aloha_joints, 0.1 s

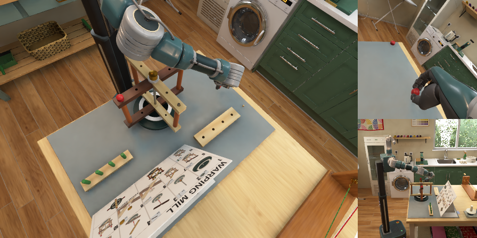R joints 72 27 -103 57 129 -53 -86, 589 -66 77, 0 0 -100, -9 100 0, 14, tips 15 31 124, 21 59 126, 4 61 125, -12 54 122, -28 55 109. Torso joints 899. Base. Camera 584 -604 726, -11 41 -91, 89 44 9
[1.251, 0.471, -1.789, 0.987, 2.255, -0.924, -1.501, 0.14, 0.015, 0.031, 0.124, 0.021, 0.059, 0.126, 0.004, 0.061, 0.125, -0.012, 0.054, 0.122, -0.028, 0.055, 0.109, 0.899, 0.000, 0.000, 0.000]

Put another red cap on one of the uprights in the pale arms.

[1.360, 0.573, -1.832, 1.142, 2.270, -0.938, -1.433, 0.00, 0.017, 0.044, 0.121, 0.021, 0.051, 0.123, 0.005, 0.058, 0.124, -0.012, 0.054, 0.122, -0.028, 0.055, 0.109, 0.899, 0.000, 0.000, 0.000]
